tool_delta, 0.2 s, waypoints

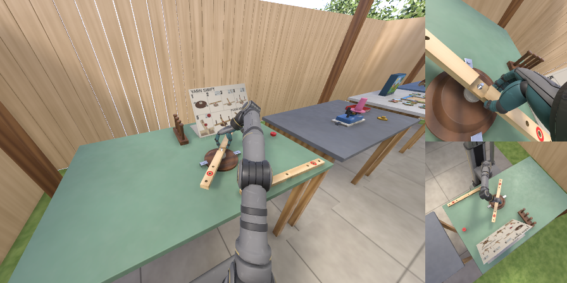R 52 404 581, -3 99 -11, -95 0 31, 26, tips 13 19 105, 17 58 105, 3 58 105. Base. Camera 469, 0 55 84, 100 0 0

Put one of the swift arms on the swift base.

R500500506500497500485t502524492i499484495m500492498 B500500500
